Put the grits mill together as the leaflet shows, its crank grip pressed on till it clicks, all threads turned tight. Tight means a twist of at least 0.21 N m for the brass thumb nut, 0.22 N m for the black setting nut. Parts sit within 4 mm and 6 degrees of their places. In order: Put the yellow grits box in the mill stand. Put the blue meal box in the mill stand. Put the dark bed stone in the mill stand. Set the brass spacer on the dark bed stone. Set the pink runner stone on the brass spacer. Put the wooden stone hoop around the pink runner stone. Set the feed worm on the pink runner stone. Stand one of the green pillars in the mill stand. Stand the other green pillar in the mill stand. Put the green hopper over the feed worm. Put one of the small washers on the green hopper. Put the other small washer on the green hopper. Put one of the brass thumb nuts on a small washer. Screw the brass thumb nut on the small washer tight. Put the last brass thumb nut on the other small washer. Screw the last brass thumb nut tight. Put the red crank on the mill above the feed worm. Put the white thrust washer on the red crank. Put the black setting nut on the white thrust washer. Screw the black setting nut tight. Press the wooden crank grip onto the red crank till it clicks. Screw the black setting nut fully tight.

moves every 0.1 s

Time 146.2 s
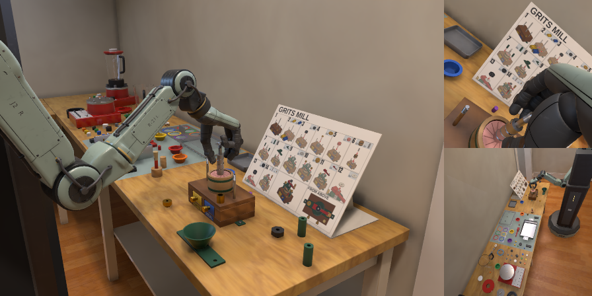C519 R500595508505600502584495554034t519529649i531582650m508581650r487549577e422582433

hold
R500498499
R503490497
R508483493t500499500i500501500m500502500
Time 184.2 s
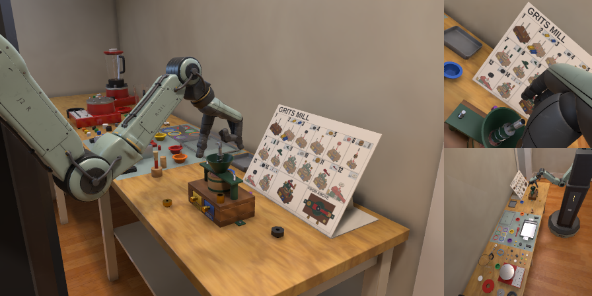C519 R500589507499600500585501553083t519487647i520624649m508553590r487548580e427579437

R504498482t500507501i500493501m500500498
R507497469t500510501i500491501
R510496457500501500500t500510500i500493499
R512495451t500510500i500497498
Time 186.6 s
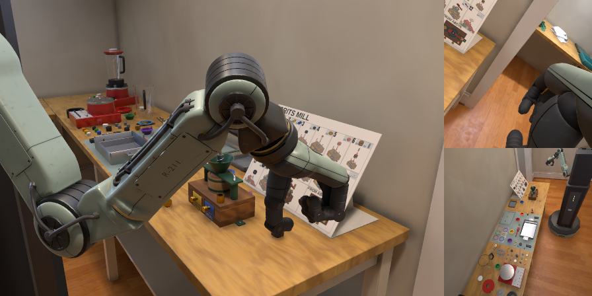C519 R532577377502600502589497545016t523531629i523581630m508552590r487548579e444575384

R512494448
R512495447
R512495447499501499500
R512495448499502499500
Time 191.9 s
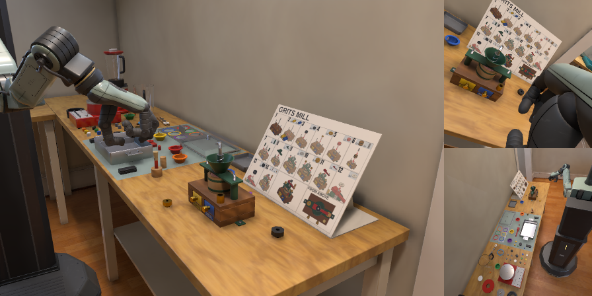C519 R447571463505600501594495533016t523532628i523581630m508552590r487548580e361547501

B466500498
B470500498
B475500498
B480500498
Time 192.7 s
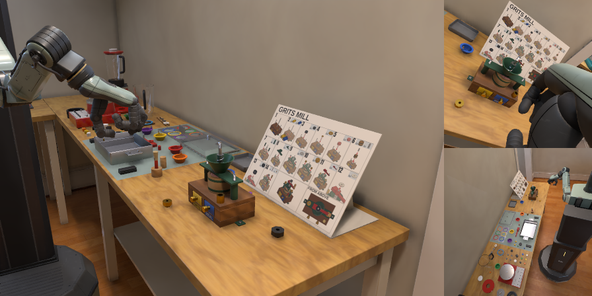C519 R438571476505600501595495532016t523532628i523581630m508552590r487548580e352547516

B500500504
B501500508
B502500513
B502500518
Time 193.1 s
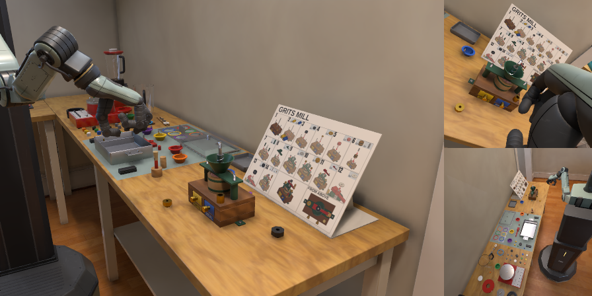C519 R442571480505600502594495535016t523532628i523581630m508552590r487548580e354547518

B503500522
R501500501 B503500526
B504500530
B504500534
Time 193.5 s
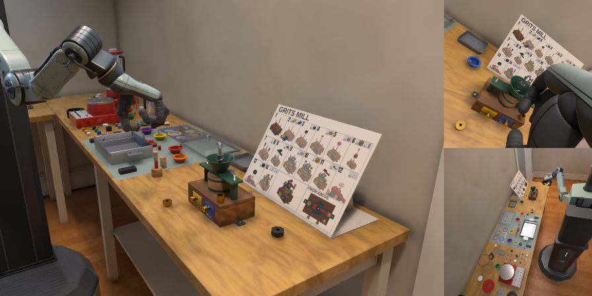C519 R452571492505600502590495543016t523532628i523581630m508552590r487548580e360547522

R500500501 B505500538
B505500542
B506500546
B506500549
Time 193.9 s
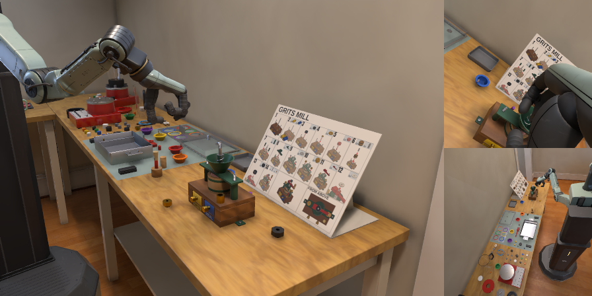C519 R465571514505600503584495554016t523532628i523581630m508552590r487548580e370547531

B507500552
B507501555
R500500501 B507501558
B507501561
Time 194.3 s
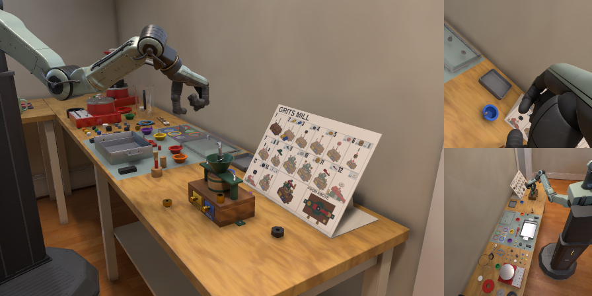C519 R477571544504600503573495568016t523532628i523581630m508552590r487548580e380547543

R500499501 B508501563
B508501564
B508501566
B509501567
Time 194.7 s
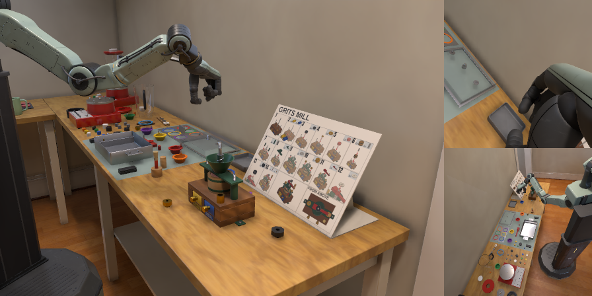C519 R485571580503600504558495581016t523532628i523581630m508552590r487548580e390547561

B509501569
B509501570
B508501570
B509501570
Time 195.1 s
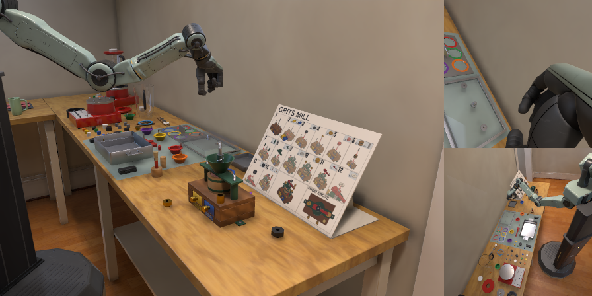C519 R486571621502600505540495592016t523532628i523581630m508552590r487548580e397547581

R500500500 B509501570
B509501570
B508501570
B508501569
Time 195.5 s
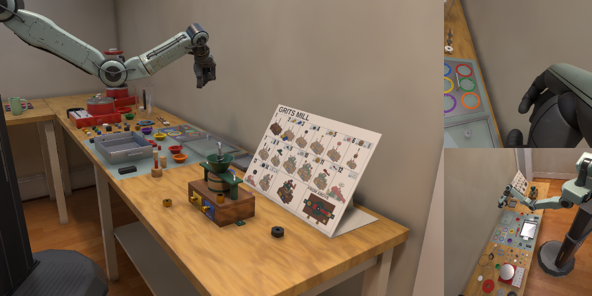C519 R477571660501600505519495598016t523532628i523581630m508552590r487548580e399547602

B508501567
B508501566
B508501564
B508501562
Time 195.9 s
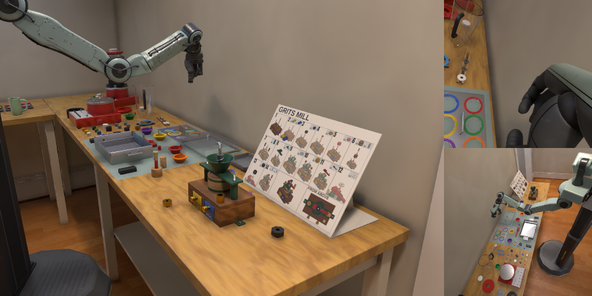C519 R462571694500600505499495600016t523532628i523581630m508552590r487548580e397547623

B507501560
B507501557
B506501554
B506501551
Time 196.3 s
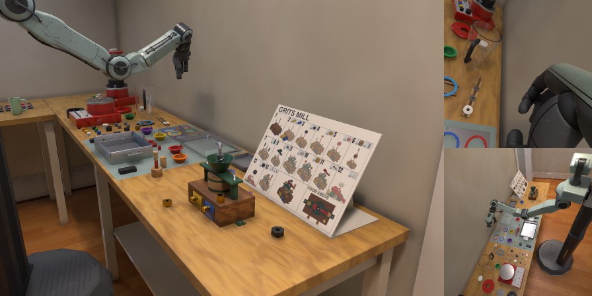C519 R444571721499600505482495598016t523532628i523581630m508552590r487548580e392547639

B506501549
B506501545
B505501541
R500500499 B504501537
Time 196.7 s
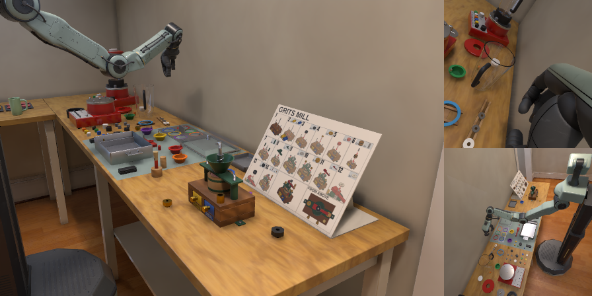C519 R426571740499600505469495595016t523532628i523581630m508552590r487548580e386547652

B504501534
R501499499 B503501530
B503501525
B502501521
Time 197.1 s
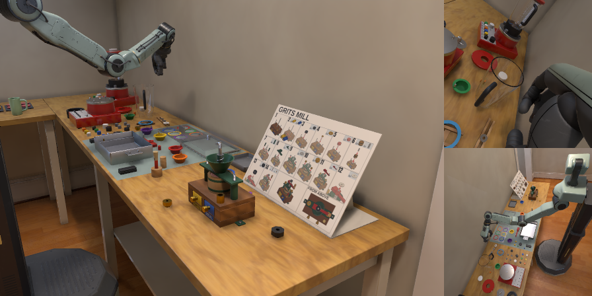C519 R414571750498600505461495592016t523532628i523581630m508552590r487548580e381547660

R500500499 B502501517
B501501512
B501501507
R501500499
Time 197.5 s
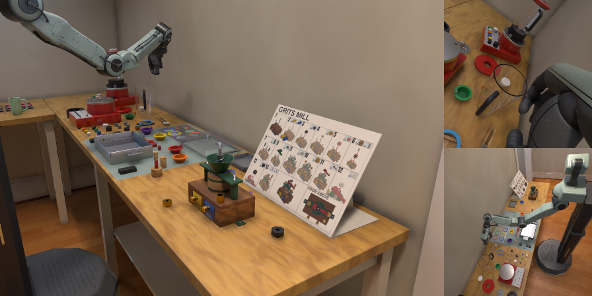C519 R409571753498600505458495591016t523532628i523581630m508552590r487548580e379547662

hold
hold
hold
B500500500
R500503500
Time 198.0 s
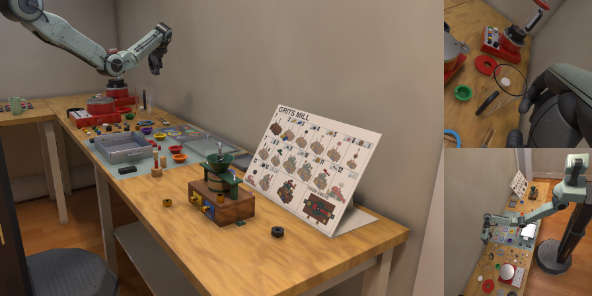C519 R410571753498600505458495591016t523532628i523581630m508552590r487548580e379547662

R500508500e500508500
R500513500e500515500
R500518500e500519500
R500522500e500520500
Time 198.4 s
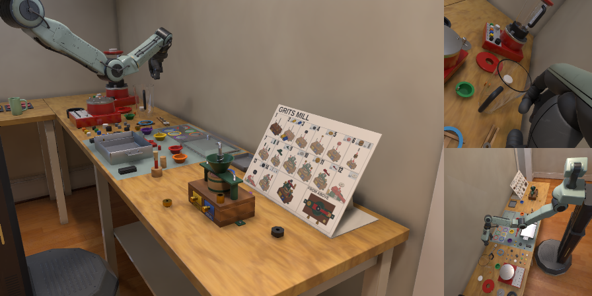C519 R410578753498600505458495591016t523532628i523581630m508552590r487548580e379553662

R500526500e499522499
R500523500e500521499
R500520500e500520500
R500519500e500520500
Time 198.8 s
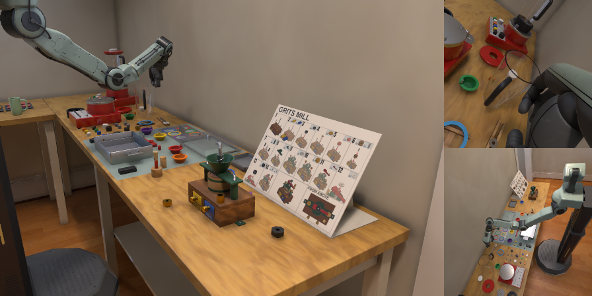C519 R410588753498600505458495591016t523532628i523581630m508552590r487548580e378562662

R500520500e500521500
R500520500e500521500
R500521500e500521500
R500519500e500520500
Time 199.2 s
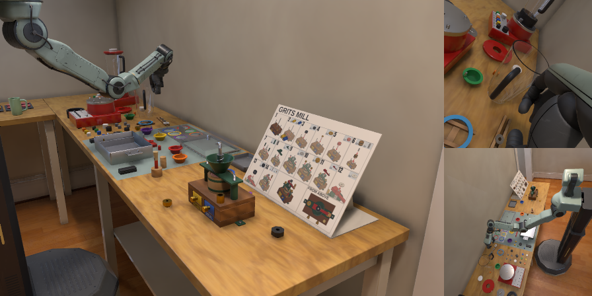C519 R410598753498600505458495591016t523532628i523581630m508552590r487548580e378571662

R500520500e500520500
R500520500e500520500
R500521499e500521500
R500519500e500521500
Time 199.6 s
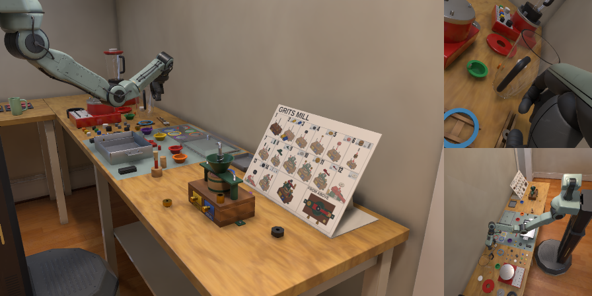C519 R410606753498600505458495591016t523532628i523581630m508552590r487548580e378580662

R500520500e500521500
R500520500e500520500
R500520500e500520500
R500520500e500521500
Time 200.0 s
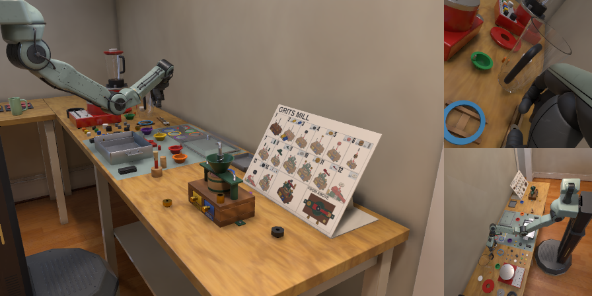C519 R410615753498600505458495591016t523532628i523581630m508552590r487548580e378589662

R500518500e500521500
R500514500e501518501
R500508500e501511501
R500503500
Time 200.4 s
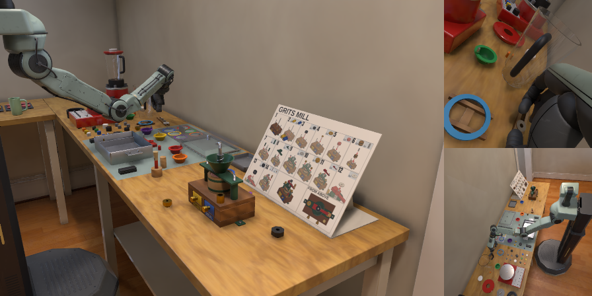C519 R410621753498600505458495591016t523532628i523581630m508552590r487548580e379597663

hold
hold
hold
R506501508
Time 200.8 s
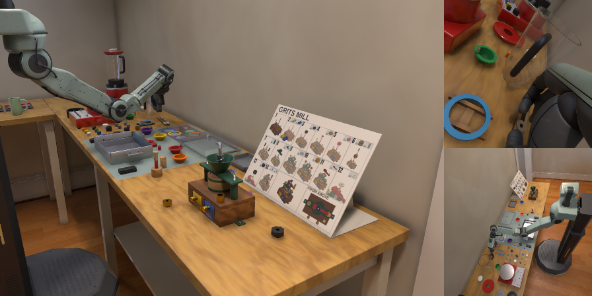C519 R410621753498600505458495591016t523532628i523581630m508552590r487548580e379597663

R513501516500501500500
R517500522
R518500523500501500500
R516500519
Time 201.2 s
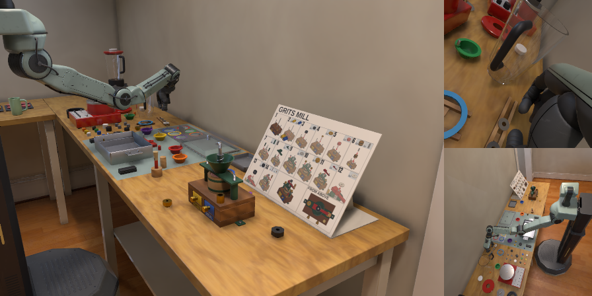C519 R417621763497600504459495591016t523532628i523581630m508552590r487548580e383585668

R512500514
R506500507
hold
hold
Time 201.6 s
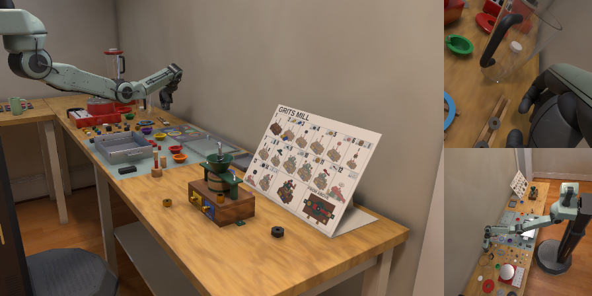C519 R419621765498600504459495591016t523532628i523581630m508552590r487548580e385578671

R500500500
R500502500
R495511502
R490521504
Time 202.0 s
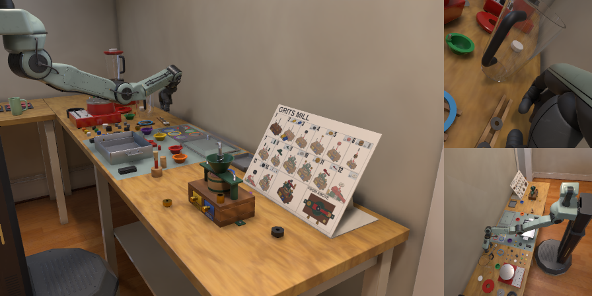C519 R418624766498600504459495591016t523532628i523581630m508552590r487548580e384579671

R488527505
R489527505
R492524503
R496518501
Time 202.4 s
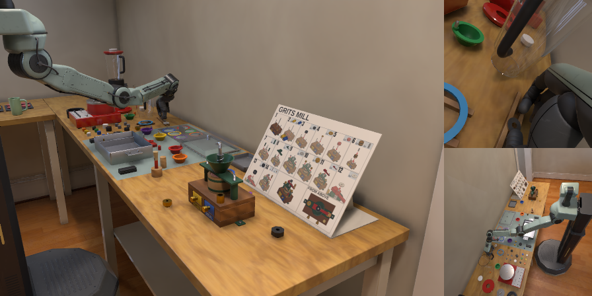C519 R414635767498600504459495591016t523532628i523581630m508552590r487548580e381584671

R499509500
hold
hold
Rt500501500i500499500
Rt500504500i500495500
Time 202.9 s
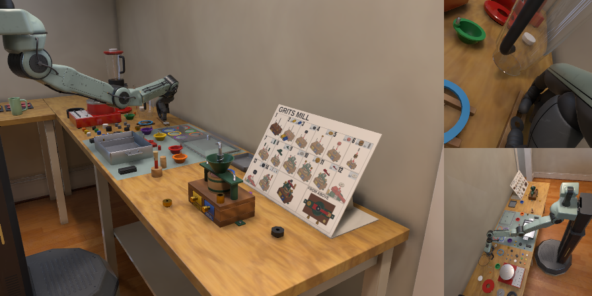C519 R414636767498600504459495591015t523532628i523581630m508552590r487548580e381584671

R500502500501501500500
Ri500495501
R500502499500500500500t500502501i501495501
Rt500502501i501495500
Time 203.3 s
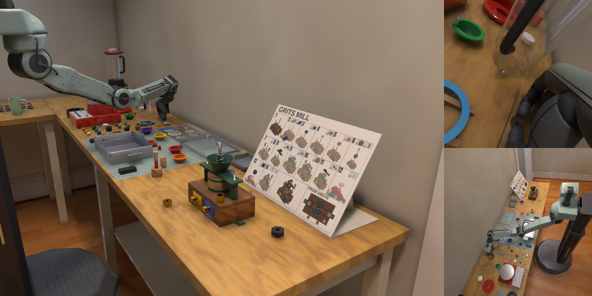C519 R414636768498600505460495591008t523536628i524575631m508552590r487548580e381585670

Rt500502500i501495500
Rt500499499i500499499
Rt500501498i500497498m500500498r500500498
Rt500504498i500495498m500499496r500500496
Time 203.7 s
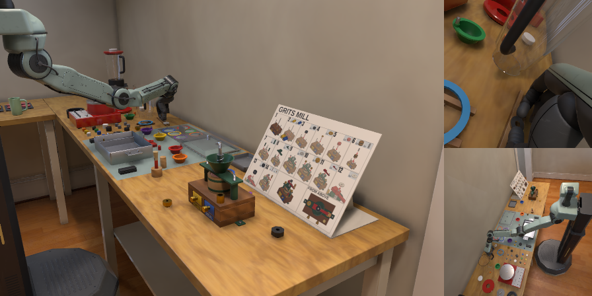C519 R414636767498600505460495591008t522536628i524573630m508552589r487548579e381585670

Ri501496498
Ri501495498m500500496r500500496
Rm500500496r500500497
Rm500500496r500500497
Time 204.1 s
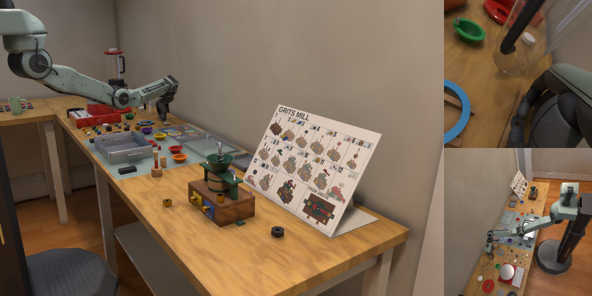C519 R414636767498600505460495591007t522536628i524573630m508552584r487549574e381585670

Rm500500496r500501497
R500501500
R500497500m500500496r500501497
R500492500
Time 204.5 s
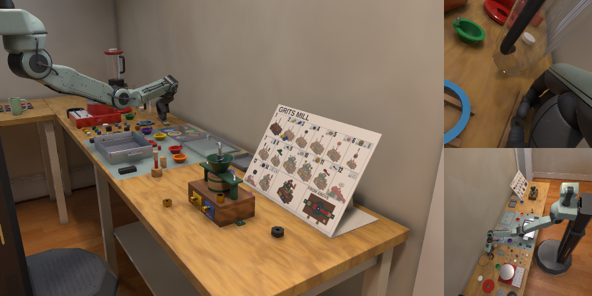C519 R414636767498600505460495591007t522536628i524573631m508552579r487550571e381585670

R501489499t501504498m500501497r500501497
R502488497
R507488490
R513488481t500504498m500501499r500501499
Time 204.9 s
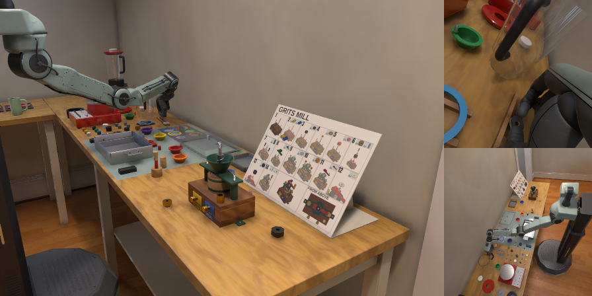C519 R415631766498600505460495591008t523536628i524573631m508553576r487551568e381586669

R520486471
R525484464
R528483459
R529482457
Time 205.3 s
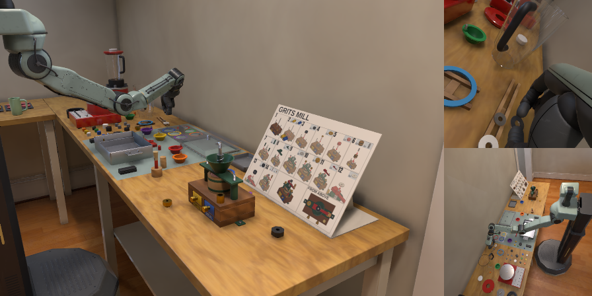C519 R425624751499600505460494591008t523536628i524573631m508554575r487551567e386590661

R528483457499502501500
R526484456499504501500
R525485454499505500500
R524487453499506500500
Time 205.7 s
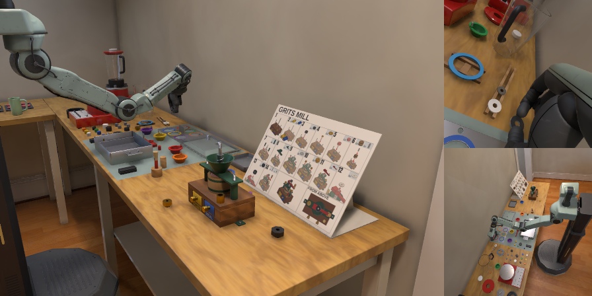C519 R437617732499600505465494593008t523536628i524573631m508554575r487551567e392594652

R524489452499508501500
R523491451499509501500
R522491451500510500500
R521491451500512500500
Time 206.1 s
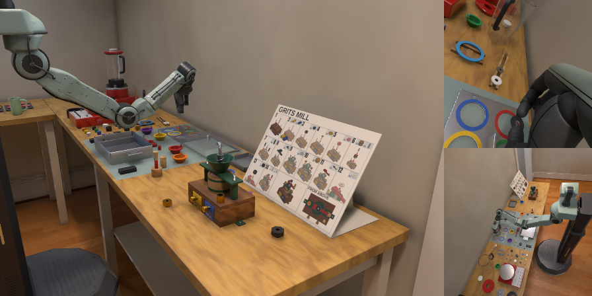C519 R447612711499600506477494597008t523536628i524573631m508554575r487551567e396599640

R520492451499512500500
R520492451499511501500
R521492451499511501500
R521492450499512500500
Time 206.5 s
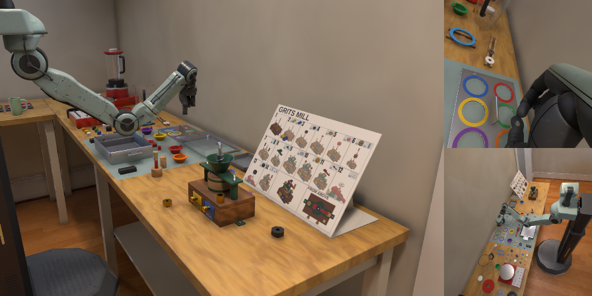C519 R457609689500600506495494600008t523536628i524573631m508554575r487551567e399603628

R521492450499512500500
R521491451499512500500
R521491452499511500500
R521492451500511500500
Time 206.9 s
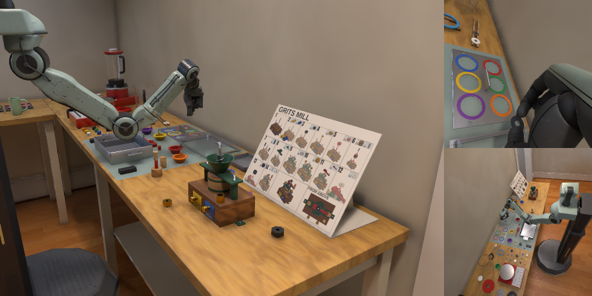C519 R466605667501600505513495599008t523536628i524573631m508554575r487551567e402603617

R520492451500512500500
R520492451499512500500
R520491452499511500500
R520491452499511500500
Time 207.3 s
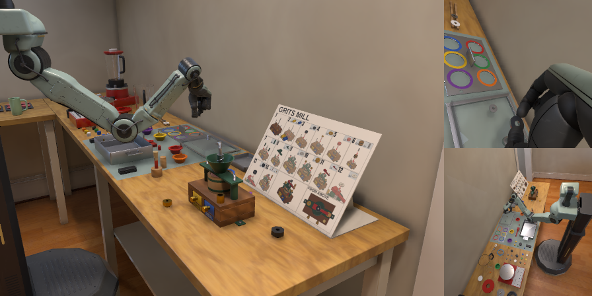C519 R475601646502600505531494595008t523536628i524573631m508554575r487551567e406602606

R519492451500511500500
R518493450500510500500
R516494449499509500500
R514494449499508500500
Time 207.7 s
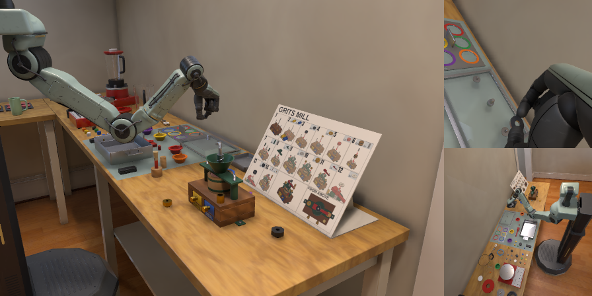C519 R484598624502600505545495589008t523536628i524573631m508554575r487551567e408598594

R512496448500507500500
R509498447500505499500
R507499447499504499500
R505499447499503500500
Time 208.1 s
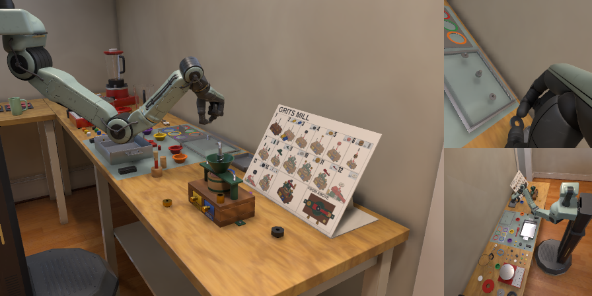C519 R488597601503600505552494585008t523536628i524573631m508554575r487551567e409595582

R502500447
R501501447
R500502446
R500502446
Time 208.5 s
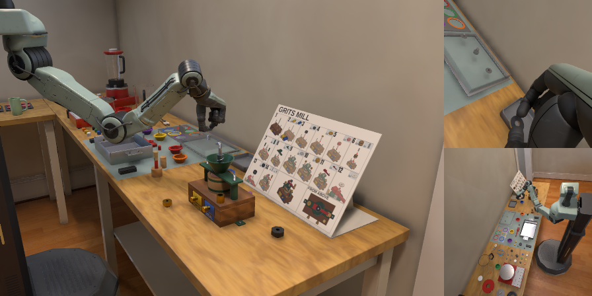C519 R489597577503600505553495585008t523536628i524573631m508554575r487551567e409590569

R500502447
R500502447
R500502446
R500501446
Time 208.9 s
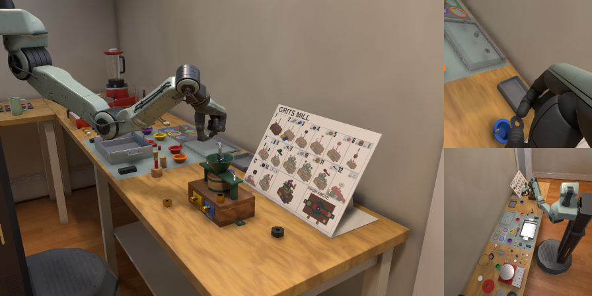C519 R490598553503600505553494585008t523536628i524573631m508554575r487551567e408583556

R499501448
R500501450
R500502455
R500502462
